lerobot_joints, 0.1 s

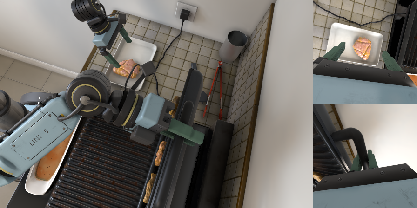R joints 78 25 -52 70 11 -66 -39, 747 -262 440, 92 -25 -30, 29 -8 95, 19. L joints 97 32 -125 96 58 -41 70, 558 147 118, 51 -14 -85, -27 -96 0, 110. Torso joints 451. Camera 646 -389 883, 6 40 -92, 100 4 8
{"right_j1.pos": 77.7, "right_j2.pos": 24.5, "right_j3.pos": -52.4, "right_j4.pos": 70.3, "right_j5.pos": 11.4, "right_j6.pos": -66.2, "right_j7.pos": -38.8, "right_grip.pos": 17, "left_j1.pos": 96.7, "left_j2.pos": 31.7, "left_j3.pos": -124.6, "left_j4.pos": 96.2, "left_j5.pos": 57.5, "left_j6.pos": -41.1, "left_j7.pos": 70.0, "left_grip.pos": 100, "t1.pos": 451.1}

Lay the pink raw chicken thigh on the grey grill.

{"right_j1.pos": 77.7, "right_j2.pos": 24.1, "right_j3.pos": -52.7, "right_j4.pos": 69.0, "right_j5.pos": 10.1, "right_j6.pos": -64.4, "right_j7.pos": -38.4, "right_grip.pos": 1, "left_j1.pos": 96.6, "left_j2.pos": 31.7, "left_j3.pos": -124.6, "left_j4.pos": 96.1, "left_j5.pos": 57.6, "left_j6.pos": -41.0, "left_j7.pos": 69.9, "left_grip.pos": 100, "t1.pos": 451.1}
